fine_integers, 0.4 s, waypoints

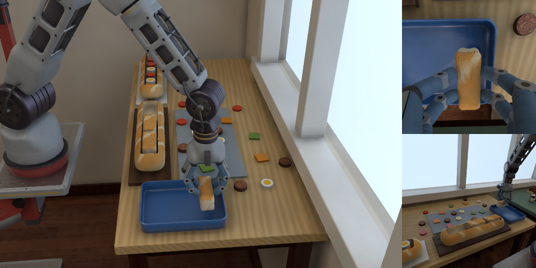R 741 -189 83, 1 0 -100, 100 0 1, 31, tips 18 -23 146, 18 23 146, -18 23 146, -18 -23 146. Base. Camera 651 -1032 779, 8 84 -54, 100 -9 0
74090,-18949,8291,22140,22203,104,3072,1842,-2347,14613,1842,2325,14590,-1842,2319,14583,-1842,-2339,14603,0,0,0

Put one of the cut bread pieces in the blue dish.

74113,-18932,4878,22139,22200,107,1619,1842,-1996,14527,1842,1763,14450,-1842,1754,14445,-1842,-1718,14445,1,3,1
